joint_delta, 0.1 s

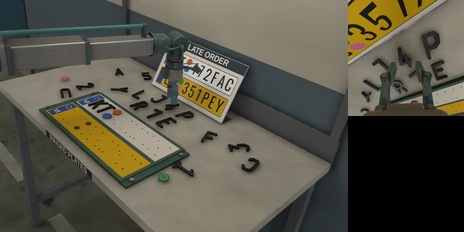R joints 17 89 211 207 0 -89 11, 889 -256 41, 0 0 -100, -47 -88 0, 47. Torso joints 663. Camera -6 -1157 710, 61 60 -51, 73 -68 7

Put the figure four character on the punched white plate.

R499490501501500510499500
